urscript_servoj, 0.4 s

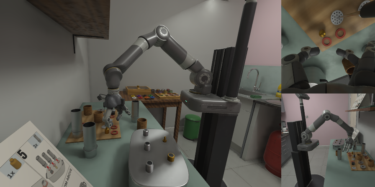R joints 1 45 33 94 -49 62 139, 600 217 75, -2 -5 -100, -35 -93 5, 48, tips 0 -37 158, 30 122 159, 0 34 160, -30 122 159. Torso joints 742. Base. Camera 446 896 419, 2 -97 -24, -100 -3 4
servoj([0.0148, 0.7919, 0.5791, 1.6329, -0.8483, 1.0827, 2.4288])
rq_move(175)
set_thumb([0.000, -0.037, 0.158])
set_index([0.030, 0.122, 0.159])
set_middle([0.000, 0.034, 0.160])
set_ring([-0.030, 0.122, 0.159])
set_torso([0.742])
set_base([0.000, 0.000, 0.0000])

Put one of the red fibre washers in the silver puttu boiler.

servoj([-0.0032, 0.8240, 0.5556, 1.6298, -0.8473, 1.0464, 2.4746])
rq_move(173)
set_thumb([0.000, -0.038, 0.159])
set_index([0.030, 0.126, 0.156])
set_middle([0.000, 0.035, 0.160])
set_ring([-0.030, 0.125, 0.157])
